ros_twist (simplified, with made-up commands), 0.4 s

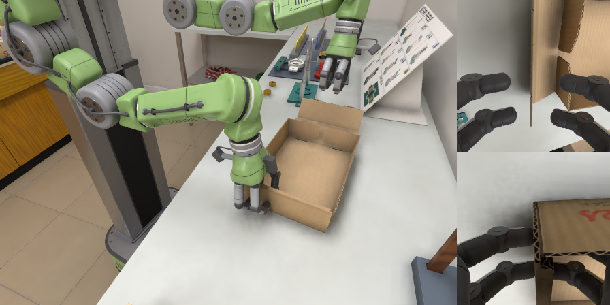R 557 -126 862, 23 2 -97, -2 100 2, 5, tips 19 -5 127, 18 16 128, -18 16 128, -18 -5 129. L 582 254 977, 1 -27 -96, 3 -96 27, 41, tips 19 29 132, 18 -28 131, -18 -24 131, -18 24 130. Base. Camera 715 -486 1319, -43 66 -62, 85 53 -3

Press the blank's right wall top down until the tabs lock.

right_twist: {linear: {x: 0.000, y: 0.003, z: 0.001}, angular: {x: 0.00, y: 0.00, z: 0.00}}
right_gripper: {position: 0.000}
right_thumb: {thumb_x: 0.000, thumb_y: 0.000, thumb_z: 0.000}
right_index: {index_x: 0.000, index_y: 0.000, index_z: 0.000}
right_middle: {middle_x: 0.000, middle_y: 0.000, middle_z: 0.000}
right_ring: {ring_x: 0.000, ring_y: 0.000, ring_z: 0.000}
left_twist: {linear: {x: -0.042, y: 0.116, z: -0.131}, angular: {x: -0.34, y: -0.01, z: 0.00}}
left_gripper: {position: 0.037}
left_thumb: {thumb_x: 0.000, thumb_y: -0.006, thumb_z: -0.003}
left_index: {index_x: 0.000, index_y: 0.004, index_z: 0.000}
left_middle: {middle_x: 0.000, middle_y: 0.000, middle_z: 0.000}
left_ring: {ring_x: 0.000, ring_y: 0.000, ring_z: 0.003}
cmd_vel: {linear: {x: 0.000, y: 0.000}, angular: {z: 0.000}}
